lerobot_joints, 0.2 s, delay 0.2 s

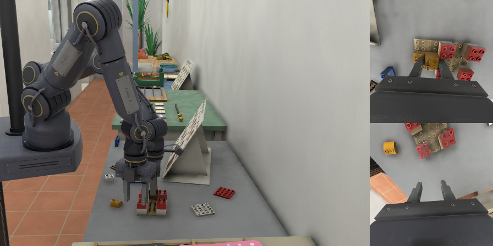R joints 44 30 1 125 -54 19 -40, 282 -400 98, 0 0 -100, 75 -66 0, 46. L joints -49 91 2 56 -19 51 40, 392 -258 43, 0 0 -100, -40 -92 0, 40. Torso joints 590. Base. Camera 16 -1290 619, 41 87 -29, 91 -41 4
{"right_j1.pos": 44.1, "right_j2.pos": 29.6, "right_j3.pos": 1.5, "right_j4.pos": 124.9, "right_j5.pos": -54.3, "right_j6.pos": 18.9, "right_j7.pos": -40.5, "right_grip.pos": 42, "left_j1.pos": -49.0, "left_j2.pos": 90.7, "left_j3.pos": 1.8, "left_j4.pos": 55.5, "left_j5.pos": -19.5, "left_j6.pos": 50.7, "left_j7.pos": 40.5, "left_grip.pos": 36, "t1.pos": 589.7, "forward.pos": 0.0, "left.pos": 0.0, "turn_left.pos": 0.0}

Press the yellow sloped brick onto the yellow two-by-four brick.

{"right_j1.pos": 42.1, "right_j2.pos": 29.8, "right_j3.pos": -0.2, "right_j4.pos": 126.0, "right_j5.pos": -55.7, "right_j6.pos": 17.8, "right_j7.pos": -38.0, "right_grip.pos": 42, "left_j1.pos": -49.2, "left_j2.pos": 89.5, "left_j3.pos": 1.8, "left_j4.pos": 56.6, "left_j5.pos": -19.4, "left_j6.pos": 50.9, "left_j7.pos": 40.6, "left_grip.pos": 42, "t1.pos": 589.8, "forward.pos": -0.1, "left.pos": 0.0, "turn_left.pos": 0.0}
